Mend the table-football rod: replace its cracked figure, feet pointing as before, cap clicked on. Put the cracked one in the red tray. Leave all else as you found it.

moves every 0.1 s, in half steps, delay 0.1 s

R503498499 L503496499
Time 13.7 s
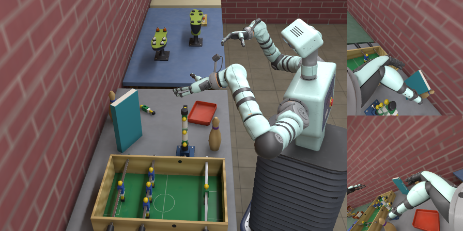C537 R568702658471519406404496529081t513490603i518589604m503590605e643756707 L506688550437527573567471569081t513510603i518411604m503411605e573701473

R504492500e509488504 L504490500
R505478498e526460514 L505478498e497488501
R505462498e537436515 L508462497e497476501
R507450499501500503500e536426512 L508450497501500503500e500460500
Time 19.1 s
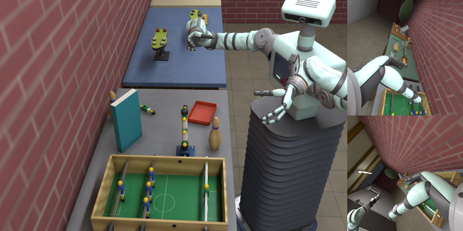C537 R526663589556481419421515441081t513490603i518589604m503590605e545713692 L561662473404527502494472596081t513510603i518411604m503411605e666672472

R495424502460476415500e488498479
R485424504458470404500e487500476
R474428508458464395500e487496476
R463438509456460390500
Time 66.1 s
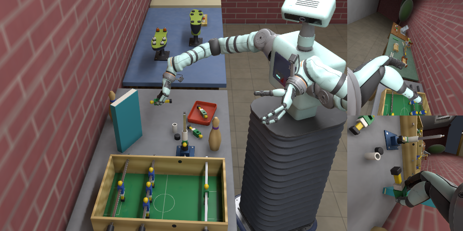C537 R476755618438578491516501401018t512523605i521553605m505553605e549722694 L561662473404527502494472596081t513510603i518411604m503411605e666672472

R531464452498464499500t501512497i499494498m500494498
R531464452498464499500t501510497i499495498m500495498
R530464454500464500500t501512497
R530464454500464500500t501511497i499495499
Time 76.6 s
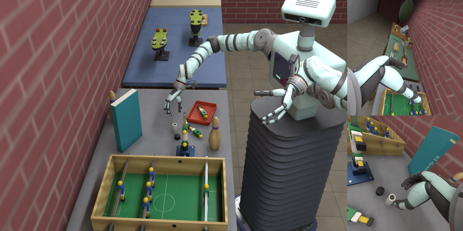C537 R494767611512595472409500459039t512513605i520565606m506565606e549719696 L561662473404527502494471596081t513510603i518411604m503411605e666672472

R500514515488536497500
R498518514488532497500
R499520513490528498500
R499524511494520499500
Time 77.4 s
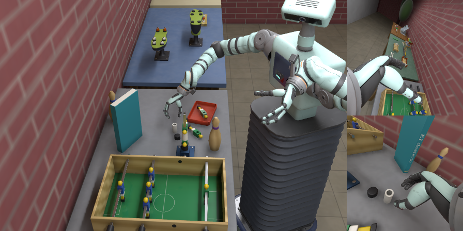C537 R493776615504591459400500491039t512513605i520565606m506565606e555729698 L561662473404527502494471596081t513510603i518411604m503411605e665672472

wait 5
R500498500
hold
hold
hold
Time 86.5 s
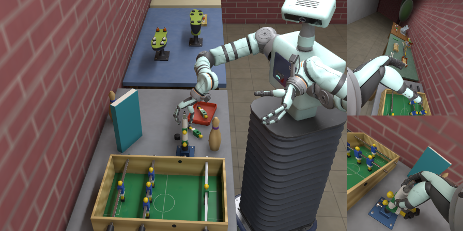C537 R506745563498595470400501508035t513515605i520563606m506563605e534717648 L561662473404527502494471596081t513510603i518411604m503411605e666672472

R502498505
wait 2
R501496503
R502494505t500498500i500502500m500503500
R502486514
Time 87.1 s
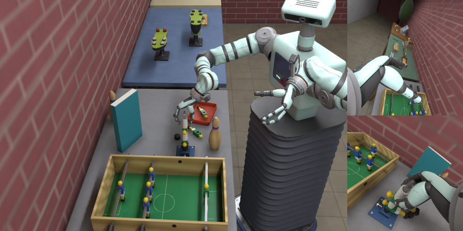C537 R506745563498595470400501508035t513515605i520563606m506563605e534717648 L561662473404527502494471596081t513510603i518411604m503411605e666672472

R503476528i500502500
R505468546500496500500
R504470563500492500500t500501500i500499500m500499500
R502500576498484499500t500501500i500499500
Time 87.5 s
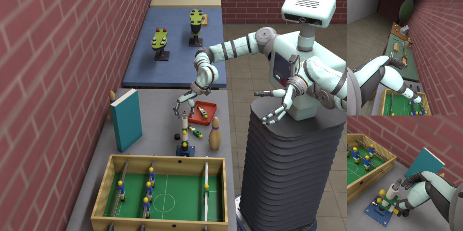C537 R506740571499595470400500506039t513514605i520565606m506565605e533715654 L561662473404527502494471596081t513510603i518411604m503411605e666672472

R501534580498474499500
R498554581496466498500
R501564580496462500500
R506568573496462500500
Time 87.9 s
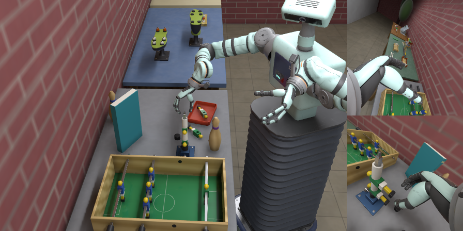C537 R507750590507595469402501481037t513515605i520564606m506564605e541722680 L561662473404527502494471596081t513510603i518411604m503411605e666672472

R515570564498464499500
R526574549498464499500
R536578536496462498500
R543578526496464498500
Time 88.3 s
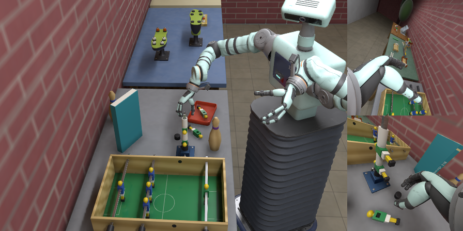C537 R511765600515594470409501458037t513515605i520564606m506564605e550726692 L561662473404527502494471596081t513510603i518411604m503411605e666672472

R542574519496470498500
R528558511498482499500
R514538504500492500500
R506520501
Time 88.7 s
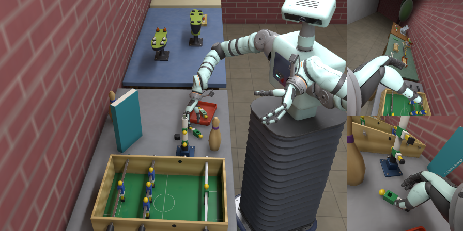C537 R518780604521593471419500442037t513515605i520564606m506564605e557731698 L561662473404527502494472596081t513510603i518411604m503411605e665672472

hold
hold
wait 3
R500496500
hold
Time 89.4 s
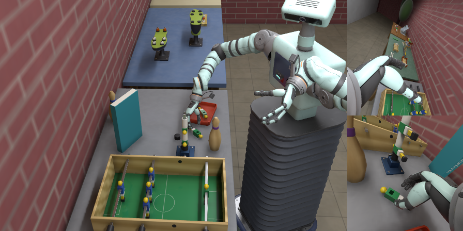C537 R518782603521594472419501441037t513515605i520564606m506564605e557732697 L561662473404527502494471596081t513510603i518411604m503411605e665672472

hold
hold
R508506493
R514518484
R515526483
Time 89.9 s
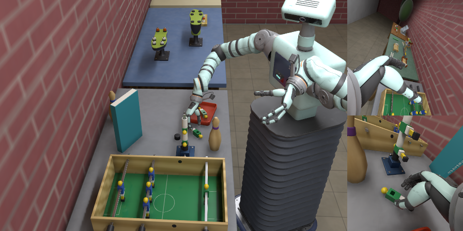C537 R520784601521594472419501441037t513515605i520564606m506564605e557734696 L561662473404527502494472596081t513510603i518411604m503411605e665672472

R511530485t500503500i500496500m500498500
R509528491t500508500i500494500m500492500
R508522493t500510500i500494500m500489500
R505512498t500505500i500494500m500495500
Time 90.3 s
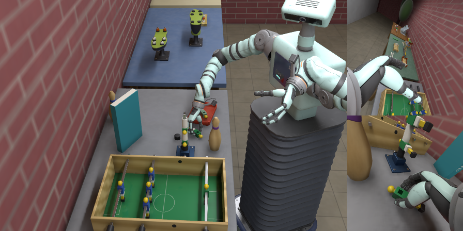C537 R521790599521594472419501441029t513519605i520560606m506560605e559738693 L561662473404527502494471596081t513510603i518411604m503411605e665672472

Rt500505500i500494500m500495500
Rt500502499i500498499m500499499
Rt501508498i499497499m499497499
Rt501513496i499495498m499495498
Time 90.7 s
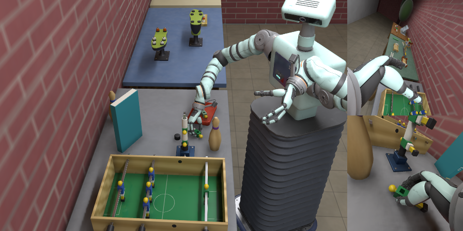C537 R522791599521594472419501441020t513523605i520555605m506555605e559739693 L561662473404527502494471596081t513510603i518411604m503411605e665672472

hold
Ri499493498m500493498
hold
hold
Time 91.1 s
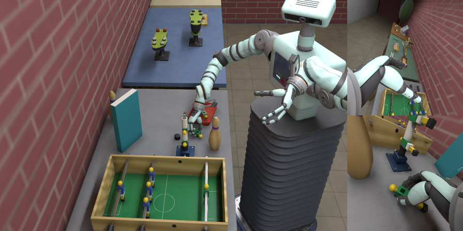C537 R522791599521594472419501441018t513525604i520555605m505555605e559739693 L561662473404527502494471596081t513510603i518411604m503411605e665672472

R502484501t501512497
R502466501
R500442500499504502500
R500422496498508499500
